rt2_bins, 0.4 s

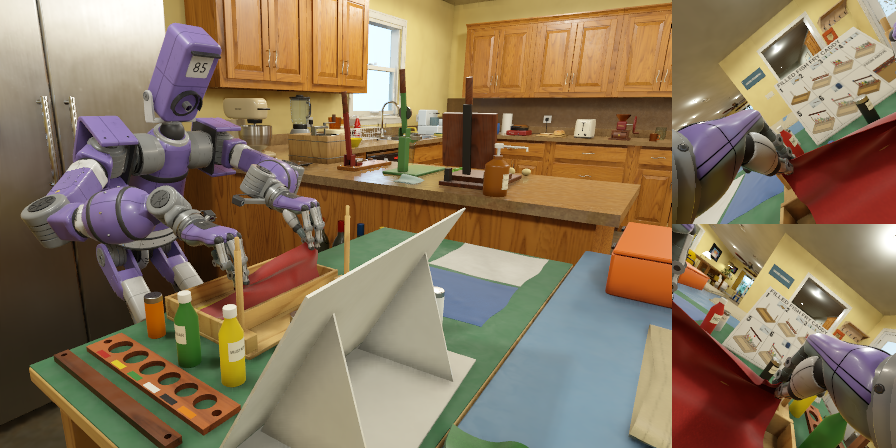R 728 -265 105, 50 1 -86, 86 1 50, 0, tips 14 40 126, 25 49 125, 6 49 127, -10 43 56. L 725 -54 125, 50 1 -87, -87 -1 -50, 0, tips 15 -40 126, 25 -48 125, 8 -49 127, -10 -43 56. Base. Camera 1352 -762 424, -60 76 -26, 78 62 1

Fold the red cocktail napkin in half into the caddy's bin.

0 129 128 120 128 128 128 255 128 128 128 128 128 128 128 128 128 128 128 128 129 128 120 128 128 128 255 128 128 128 128 128 128 128 128 128 128 128 128 128 128 128
